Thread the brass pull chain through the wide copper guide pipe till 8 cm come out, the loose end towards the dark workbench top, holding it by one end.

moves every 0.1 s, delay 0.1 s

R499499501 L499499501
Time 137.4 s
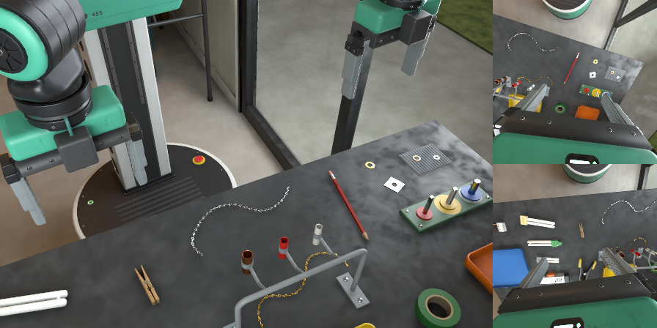C545 R455601335499600500586500551110e366557359 L553596390500600500586500552110e575551479

R496499499 L499501498499501500500
R491499496 L498504494497502500500
R484499492 L495512487494503499500
R477499488 L492521480491505498460
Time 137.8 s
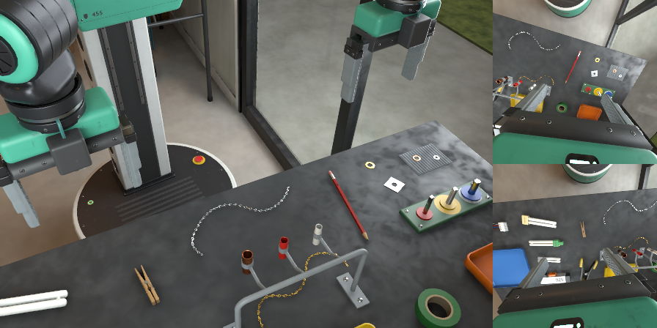C545 R453601333499600501586501551110e365557359 L552597387500600498587501550110e575552478

R472499485 L490530475488507498460
R471500484 L488538473485508497460
R476499487 L488542474483509496460e500523497
R482499491 L489544475483509496476
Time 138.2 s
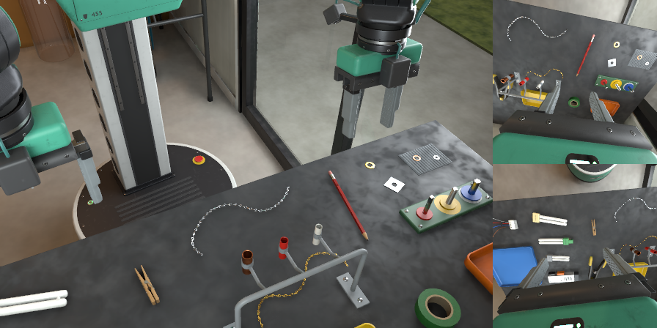C545 R442601327499600501586500551110e357558360 L548611376503598480591505540050e574559476

R489498495 L490544477483509495500
L491545478483509495500
L492545477484508494500
L494545476484508494500e494528494
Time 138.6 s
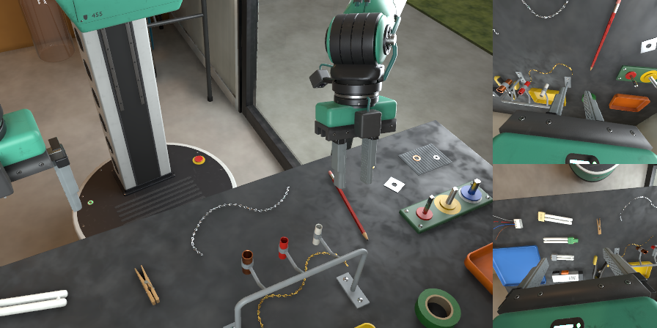C545 R438601324499600501586500551110e354559361 L545630366506590457596506527036e574570476

L495541476484508494500
L498537477485507494500
L499532479489505495500
L501525482494502497500
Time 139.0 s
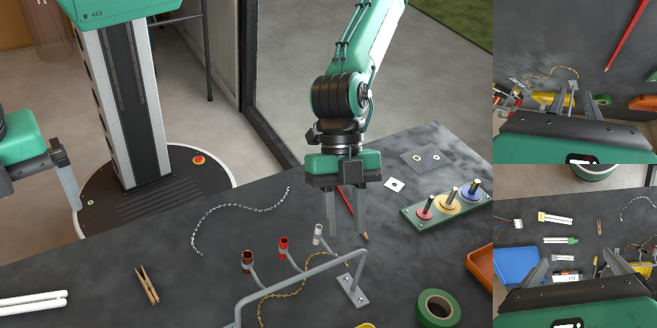C545 R438601324499600501586500551110e354558361 L543649354509578438599501515036e571585473

L502518487
L501511492
R500499502 L501505497
hold
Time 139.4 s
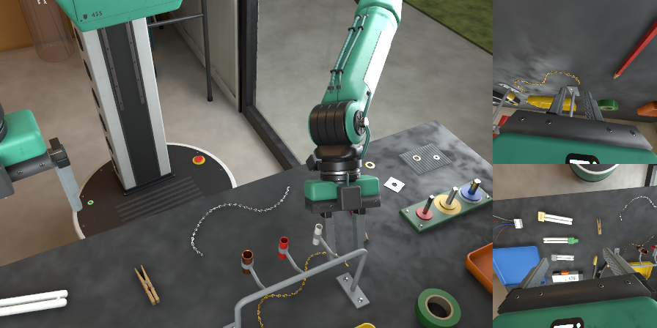C545 R438601324499600501586500551110e354558361 L544655350509577437599500515036e568588470

L500499501
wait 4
R500498502 L500498502
hold
R500498502
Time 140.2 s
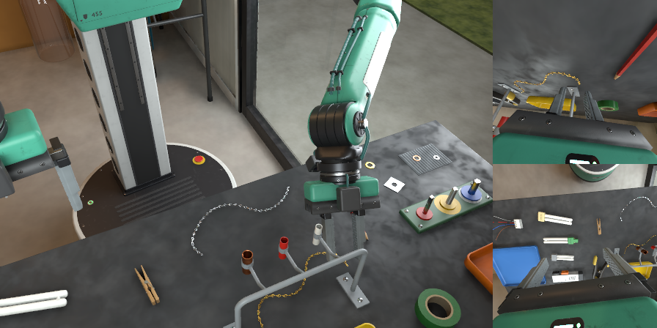C545 R438601325499600501586500551110e354558361 L544655350510577436599500515036e568589470

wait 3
L501500501
L502502501
L503503501
L503503501
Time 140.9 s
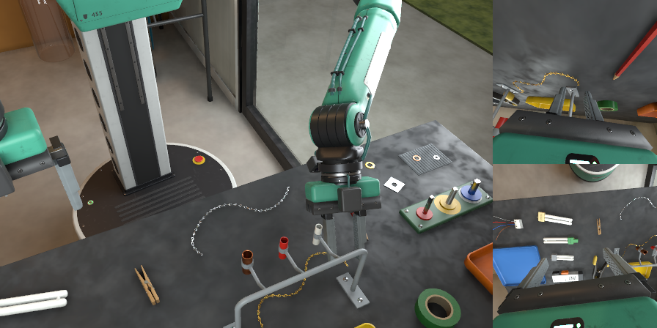C545 R438601325499600501586500551110e354558361 L545656350509577436599500515036e568589470

L502503501
L500504501
L499505501
L500505501
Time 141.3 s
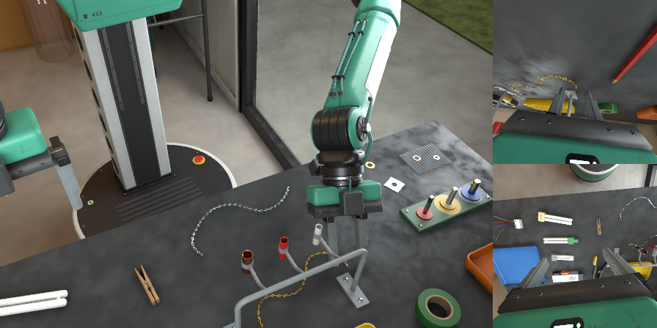C545 R438601325499600501586500551110e354558361 L545658350509577436599500515036e567590470

L500505501e498500498
L500505502
L500506501
L500499501
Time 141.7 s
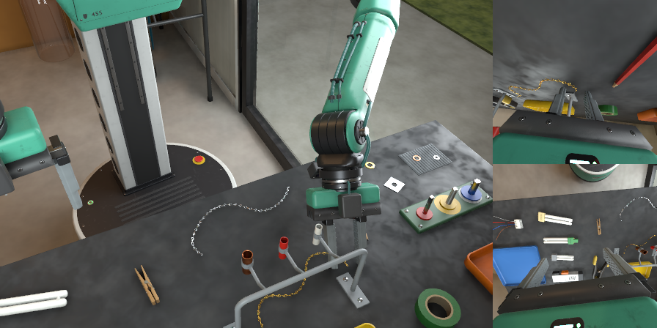C545 R438601325499600501586500551110e354558361 L545659350510576436599500515036e567590470

hold
hold
hold
hold
hold
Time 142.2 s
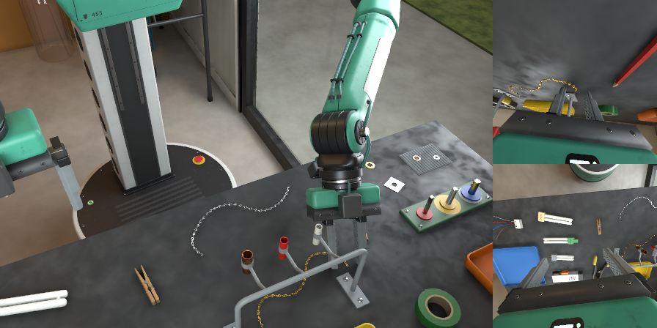C545 R438601325499600501586500551110e354558361 L545659350510577436599500515036e567590470

L500499502
L500499502500500500464
hold
hold
hold
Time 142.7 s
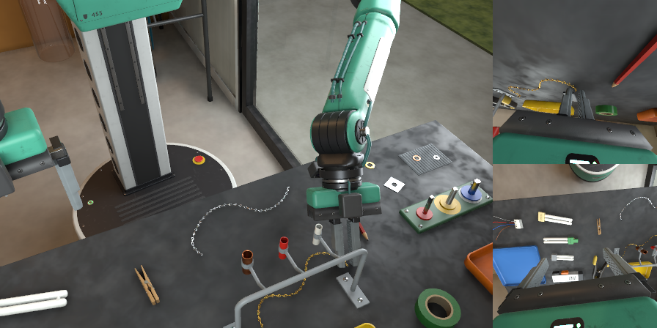C545 R438601325499600501586500551110e354558361 L545659350510577436599500515004e567590470

hold
hold
L495491510
L490481519
L486468522
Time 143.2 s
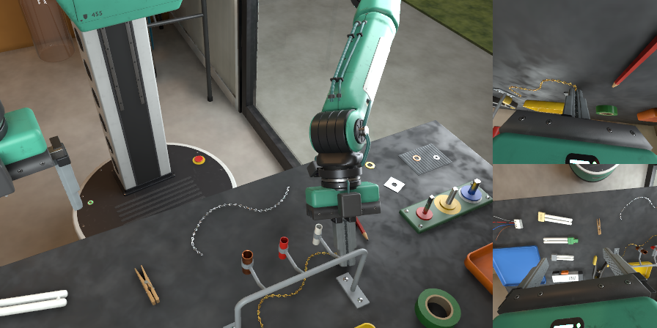C545 R438601325499600501586500551110e354558361 L544658351509577437599500515003e568590471

L483459519
L480454515501500500500e506478502
L478453509502500500500e502475495
L477453503503500499500e497472487
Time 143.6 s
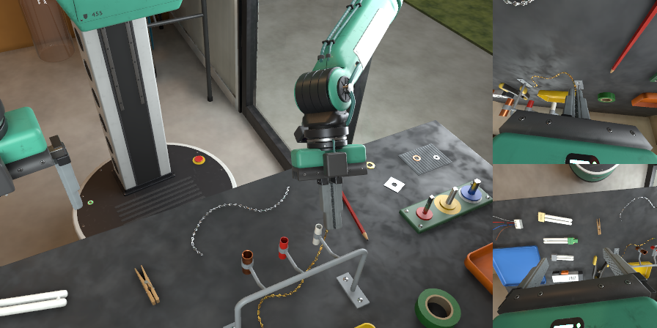C545 R438601325499600501586500551110e354558361 L536640359510577437599500515003e573580475

L475452498504500499500
L474451492505499499500
L475451488505499498500
L475452485505499498500
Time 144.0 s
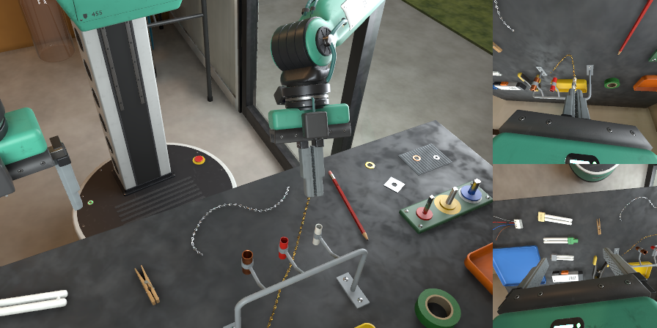C545 R438601325499600501586500551110e354558361 L527623358511580441599498515003e570571469

L474454485505499498500e475471468
L474458485506499499500e474472471
L475463485506499499500e472476472
L476471486505500498500
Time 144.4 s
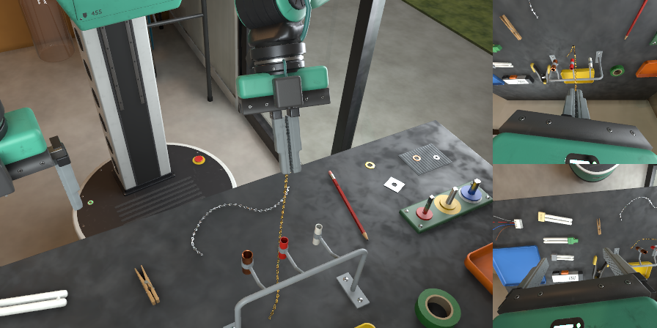C545 R438601325499600501586500551110e354558361 L516603351513584448598495517003e561559456

L476477486505500498500
L478488489505499498500
L480492491504499499500
L482495493504499499500
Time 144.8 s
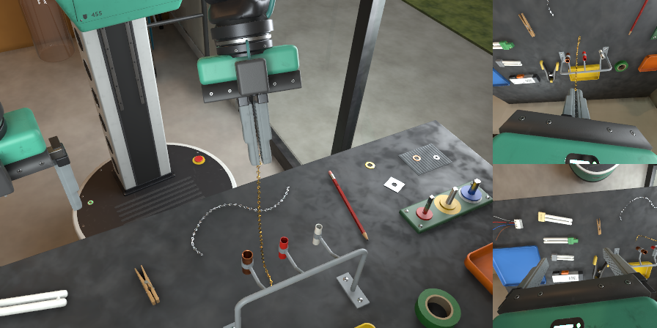C545 R438601325499600501586500551110e354558361 L505594344516588456598490517003e547552444

L485496495504499499500
L487497498503500499500
L490496500503500499500
L495496501
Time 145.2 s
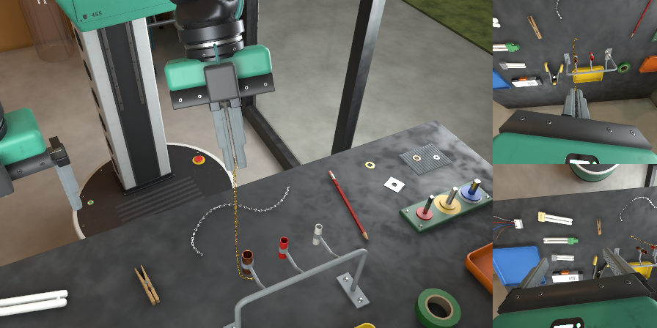C545 R438601325499600501586500551110e354558361 L500593341517590460598489517003e541551440

L497496501
L500496501
L501494501
L501490501e497495499
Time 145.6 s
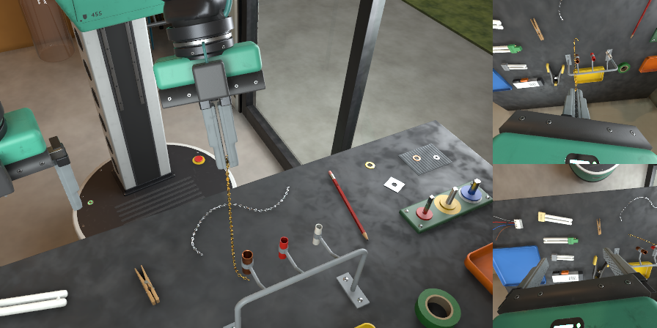C545 R438601325499600501586500551110e354558361 L498592341518591462598488517003e539550439

L501484501e496491499
L501473501e494486499
L501463500
L502455498
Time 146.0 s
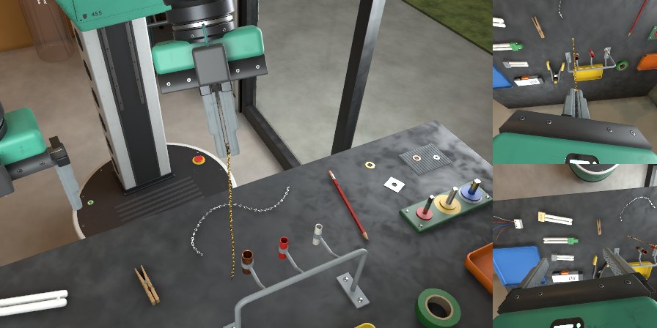C545 R438601325499600501586500551110e354558361 L498585340518591462598488517003e538546439

L503454498
L504455496
L505458495
L505467494e482483496
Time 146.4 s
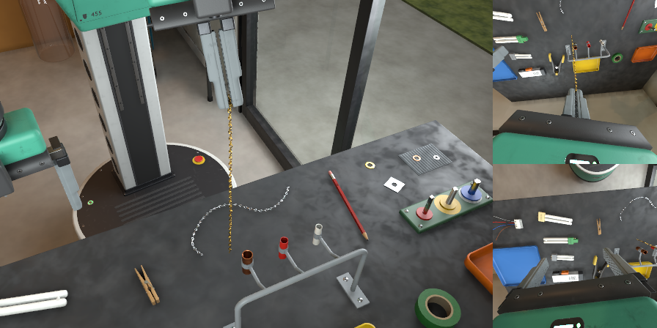C545 R438601325499600501586500551110e354558361 L499566339518591462598488517003e534538439

L505476494
L505485494
L505494494
L505498495
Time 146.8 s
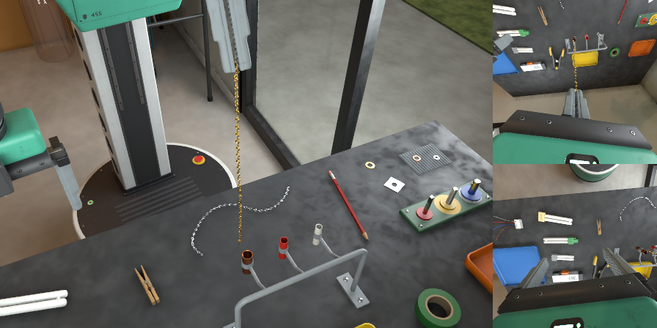C545 R438601325499600501586500551110e354558361 L501555335518591462598488517003e527532438

L504499496
L503499497
L502499499
L502499500
